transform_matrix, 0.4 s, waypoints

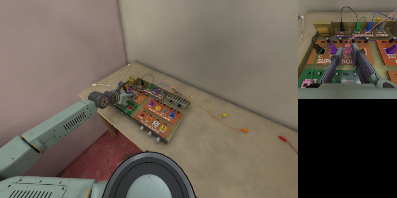R 722 110 51, 70 -46 -55, -57 -82 -3, 24. Base. Camera 235 0 548, 67 0 -75, 0 -100 0
matrix: 0.438 -0.567 0.697 0.722 -0.336 -0.823 -0.459 0.110 0.834 -0.033 -0.551 0.051; gripper: 0.024
base: 0.000 0.000 0.000

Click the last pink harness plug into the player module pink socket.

matrix: 0.524 -0.585 0.619 0.712 -0.408 -0.810 -0.421 0.113 0.748 -0.032 -0.663 0.103
